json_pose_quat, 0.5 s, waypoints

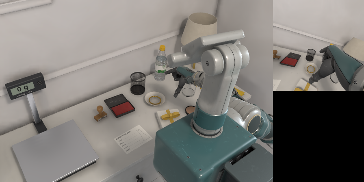R 457 -262 209, 45 28 -85, 89 -24 40, 72, tips 15 -12 123, 15 106 124, 6 44 75, -10 40 66, -21 39 60. Camera -224 409 965, 62 -44 -65, -56 -83 2
{"arm": {"position": [0.457, -0.262, 0.209], "rotation": [0.040, 0.739, 0.614, 0.274], "gripper": 0.072, "thumb": [0.015, -0.012, 0.123], "index": [0.015, 0.106, 0.124], "middle": [0.006, 0.044, 0.075], "ring": [-0.010, 0.040, 0.066], "little": [-0.021, 0.039, 0.060]}}

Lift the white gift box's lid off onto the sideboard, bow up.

{"arm": {"position": [0.394, -0.252, 0.149], "rotation": [-0.131, 0.793, 0.564, 0.190], "gripper": 0.071, "index": [0.016, 0.106, 0.124], "middle": [0.006, 0.043, 0.075], "ring": [-0.010, 0.041, 0.066], "little": [-0.021, 0.039, 0.059]}}
